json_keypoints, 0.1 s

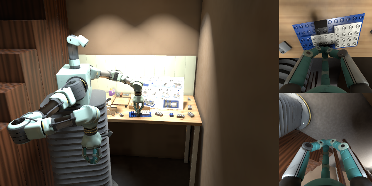R 144 -521 168, 0 0 -100, -16 -99 0, 0, tips 0 -6 146, 5 6 147, -8 5 147. L 457 245 43, 1 0 -100, 97 26 1, 0, tips 0 3 145, 4 -5 146, -6 -5 146. Base. Camera 248 -1385 810, 13 93 -34, 99 -14 -1
{"right": {"points": [143.2, -520.6, 288.0, 145.3, -510.7, 168.0, 142.1, -530.4, 168.0], "thumb": [0.0, -5.6, 146.1], "index": [5.4, 6.1, 147.1], "middle": [-7.6, 5.3, 146.9]}, "left": {"points": [456.2, 244.7, 163.3, 466.6, 247.4, 43.4, 447.3, 242.2, 43.3], "thumb": [0.0, 3.1, 145.4], "index": [4.1, -5.4, 146.1], "middle": [-6.0, -4.6, 146.2]}, "base": [0.0, 0.0, 0.000]}

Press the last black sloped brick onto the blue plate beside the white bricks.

{"right": {"points": [143.7, -520.1, 288.3, 145.8, -510.4, 168.3, 142.7, -530.1, 168.3], "thumb": [0.0, -2.1, 145.1], "index": [0.4, 2.7, 145.1], "middle": [-3.2, 3.6, 144.7]}, "left": {"points": [455.2, 244.6, 177.4, 485.2, 252.8, 57.3, 424.7, 236.6, 57.4], "thumb": [0.0, -24.0, 124.9], "index": [-29.4, 16.6, 112.9], "middle": [27.0, 15.6, 113.8]}, "base": [0.1, 0.0, 0.000]}
